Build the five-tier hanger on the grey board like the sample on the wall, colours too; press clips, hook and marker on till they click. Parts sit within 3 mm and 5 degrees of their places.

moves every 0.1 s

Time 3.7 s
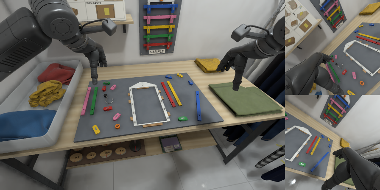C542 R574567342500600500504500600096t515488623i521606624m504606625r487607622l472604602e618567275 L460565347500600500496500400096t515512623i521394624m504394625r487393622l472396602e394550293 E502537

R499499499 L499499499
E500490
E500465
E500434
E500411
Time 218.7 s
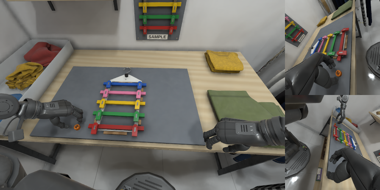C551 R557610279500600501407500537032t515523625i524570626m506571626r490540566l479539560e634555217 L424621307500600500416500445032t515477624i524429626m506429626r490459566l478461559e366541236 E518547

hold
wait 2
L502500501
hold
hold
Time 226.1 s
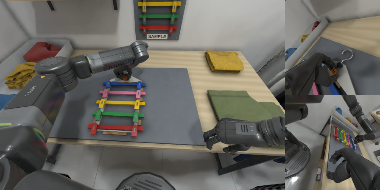C551 R557610278500600500407500537032t515523625i524570626m506571626r490540566l479539560e634555216 L471627379500600500590500456016t514470624i524439626m506439626r490457556l478458551e429571323 E518547

Lt500501500i500499500m500499500
Lt500501500i500499500m500499500
Lt500502500i499498500m500498500
L500498499t500502500i499498500m500497500
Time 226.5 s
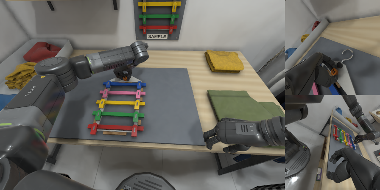C551 R557610278500600500407500537032t515523625i524570626m506571626r490540566l479539560e634555216 L471627379500600500590500456021t514473624i524437626m506437626r490457556l478458551e429571323 E518547

Lt500506500i499492500m500492500r500501502l500501501
L500497500t500507500i500491500m500491500r500502503
Lt501505500i500493499r500502507l501502505
Lt501501500r500500505l501501504
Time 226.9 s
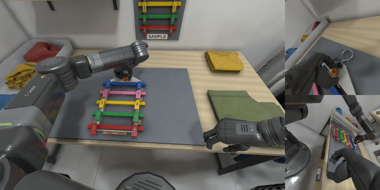C551 R557610278500600500407500537032t515523625i524570626m506571626r490540566l479539560e634555216 L471627379500600500590500456036t515479624i523428626m506428626r490459561l478460554e430571323 E518547

L499499499r500501503
Lt500498500m501502499r500501504l500501504
Lt500494500i500504500m501506499
L499500499t500495500
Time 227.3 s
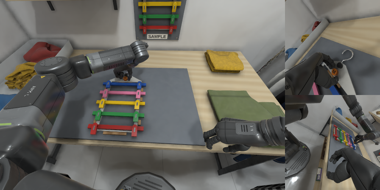C551 R557610278500600500407500537032t515523625i524570626m506571626r490540566l479539560e634555216 L471627379500600500590500456033t515477624i523428625m506430625r490460565l478461559e429571323 E518547

Lt500495500m500505500
Lt500496500i500504500m500504500
Lt500496500i500504500m500504500
Lt500496500i500504500m500505500
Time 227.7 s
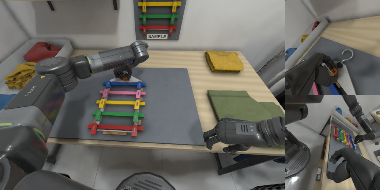C551 R557610278500600500407500537032t515523625i524570626m506571626r490540566l479539560e634555216 L471627379500600500590500456021t515471625i523435625m507436625r490460566l478461559e429571323 E518547

Lt500501500i500504500m500505500
Li500504500m499500500
L500500500500504500500i500504500m500499500
L500500499500510500500t500498500i501500500m500501500
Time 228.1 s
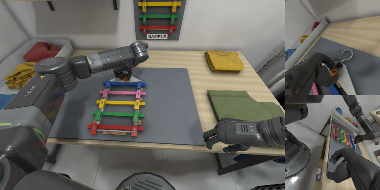C551 R557610278500600500407500537032t515523625i524570626m506571626r490540566l479539560e634555216 L471627379500600500588500453020t515473625i524438626m506437625r490460566l478461559e429571323 E518547

L499499499500511500500t500499500i500499500m500501500
L499498499t500500501m500501500
Lt500502500i499499500m500499500
Lt500502500i500498500m500498500
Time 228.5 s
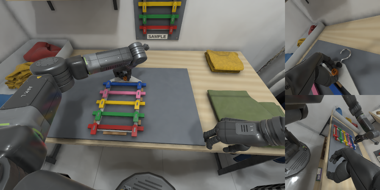C551 R557610279500600500407500537032t515523625i524570626m506571626r490540566l479539560e634555216 L471627379500600500584500446021t515473625i523436626m506437626r490460566l478461559e427570323 E518547

Lt500503500i500497500m500497500
Lt500505500i500494500m500493500
Li500493500m500492500
Li500495500
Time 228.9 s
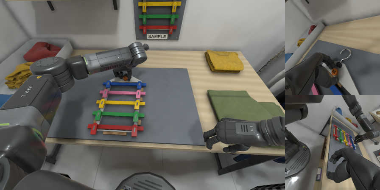C551 R557610279500600500407500537032t515523625i524570626m506571626r490540566l479539560e634555216 L471627379500600500584500446033t515478625i523430625m506430626r490460566l478461559e427570323 E518547

hold
hold
hold
L499494499
L499490500e499493501
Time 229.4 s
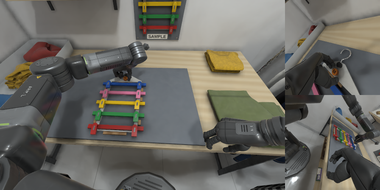C551 R557610278500600500407500537032t515523625i524570626m506571626r490540566l479539560e634555216 L471626379500600500584500447035t515478625i523428626m506428626r490460566l478461559e427570323 E518547

L496488502e497491501
L493489504
L488493506
L485497509
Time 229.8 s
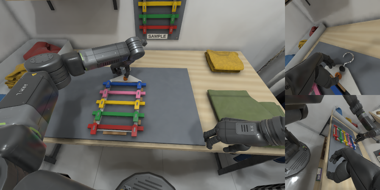C551 R557610278500600500407500537032t515523625i524570626m506571626r490540566l479539560e633555216 L469622381500600500584500446035t515478625i523428626m506428626r490460566l478461559e425567323 E518547

L488502507
L493505504
L498508501
L499510499
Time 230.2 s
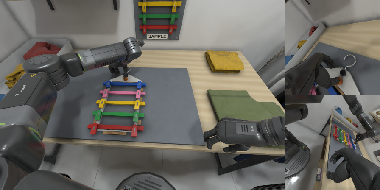C551 R557610278500600500407500537032t515523625i524570626m506571626r490540566l479539560e634555216 L466624383500600500584500446035t514478625i523428626m506428626r490460566l478461559e424568322 E518547

L499513498
L499515499t501500500
L498515499t501501500
hold
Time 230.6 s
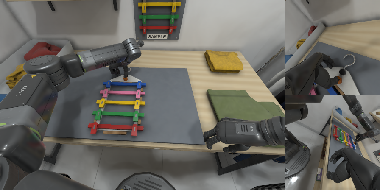C551 R557610279500600501407500537032t515523625i524570626m506571626r490540566l479539560e633555217 L466625384502600501584499446034t514477624i523428626m506428626r490460566l478461559e424569323 E518547

hold
Lt501502501
hold
L498508499t502503501
L498498499
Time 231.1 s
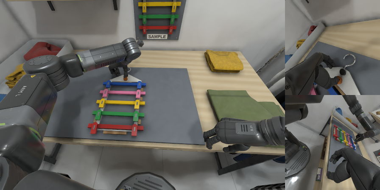C551 R557610279500600501407500537032t515523625i524570626m506571626r490540566l479539560e633555217 L466624384501600500584499446034t515478624i523428626m506428626r490460566l478461559e423569323 E518547

L496487496500501502500
L493476490500503501500
L484469477500507501500t499505500i500494500m500495500e470483491
L475467462500511501500t499509500i500490500m500490500e454482483
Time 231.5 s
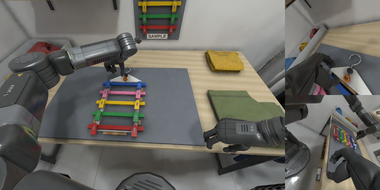C551 R557610278500600500407500537032t515523625i524570626m506571626r490540566l479539560e633555216 L463617379500600500582500443038t516480625i523427626m506427626r490460566l478461559e417565320 E518547

L465472450500514500500t499508500e440485472
L460481442500517500500e435490462
L457488438500518500500e434491452
L458492438499518500500e438490445
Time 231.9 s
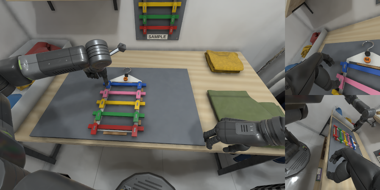C551 R557610279500600500407500537032t515523625i524570626m506571626r490540566l479539560e634555216 L446609354500600501565501424055t515488625i524419626m506418626r490460566l478461559e393560307 E518547

L461493442499517500500
L466493450499515500500
L475494463499511500500
L486497479499507500500
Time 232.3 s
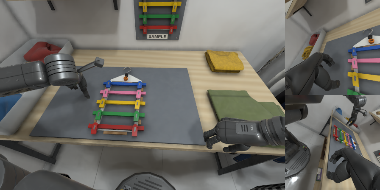C551 R557610279500600500407500537032t515523625i524570626m506571626r490540566l479539560e634555217 L434606338500600501551501414055t515488625i523419626m506418626r490460566l478461559e374557285 E518547

L495499491
L499500498
hold
hold
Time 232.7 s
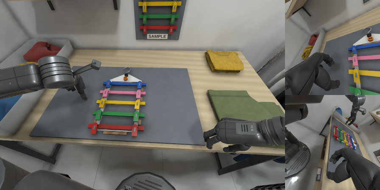C551 R557610279500600500407500537032t515523625i524570626m506571626r490540566l479539560e634555217 L433606335500600500548500412055t515488625i523419626m506418626r490460566l478461559e372556281 E518547

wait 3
L501500501
hold
hold
L501499500
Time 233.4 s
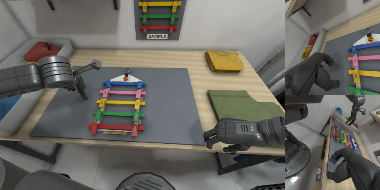C551 R557610279500600500407500537032t515523625i524570626m506571626r490540566l479539560e634555217 L433606335500600500548500412055t515488625i523419626m506418626r490460566l478461559e372556281 E518547

hold
hold
hold
hold
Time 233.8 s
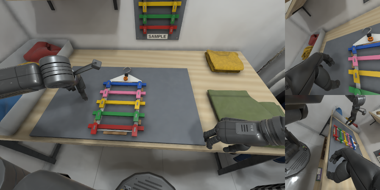C551 R557610279500600500407500537032t515523625i524570626m506571626r490540566l479539560e634555217 L433606335500600500548500412055t515488625i523419626m506418626r490460566l478461559e373556281 E518547

hold
hold
hold
hold
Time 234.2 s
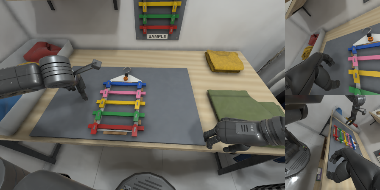C551 R557610279500600500407500537032t515523625i524570626m506571626r490540566l479539560e634555217 L433606335500600500548500412055t515488625i523419626m506418626r490460566l478461559e373556281 E518547

done
